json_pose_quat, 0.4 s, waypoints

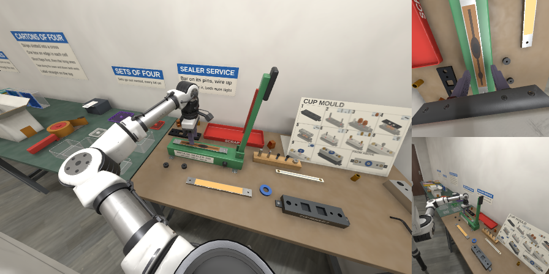R 695 223 917, 0 -3 -100, -99 -11 0, 46. Base. Camera 251 25 1339, 72 22 -65, 29 -96 0
{"arm": {"position": [0.695, 0.223, 0.917], "rotation": [0.012, 0.747, -0.665, 0.011], "gripper": 0.046}, "base": [0.000, 0.000, 0.000]}

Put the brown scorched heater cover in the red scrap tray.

{"arm": {"position": [0.699, 0.221, 0.873], "rotation": [0.009, 0.721, -0.693, 0.013]}}
